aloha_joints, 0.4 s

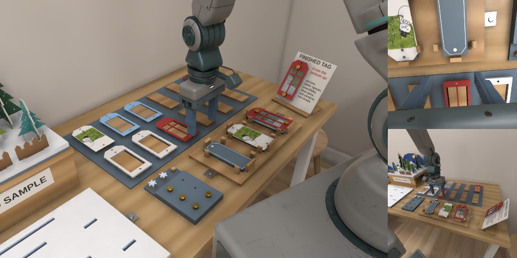R joints -7 36 -1 121 0 23 -14, 486 44 62, 0 -1 -100, -34 94 -1, 68. Torso joints 561. Base. Camera -57 378 496, 71 -40 -58, -49 -87 1
[-0.130, 0.630, -0.025, 2.106, 0.007, 0.404, -0.244, 0.62, 0.561, 0.000, 0.000, 0.000]

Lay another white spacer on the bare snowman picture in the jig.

[-0.290, 0.717, -0.028, 1.920, 0.030, 0.501, -0.104, 0.62, 0.561, 0.000, 0.000, 0.000]
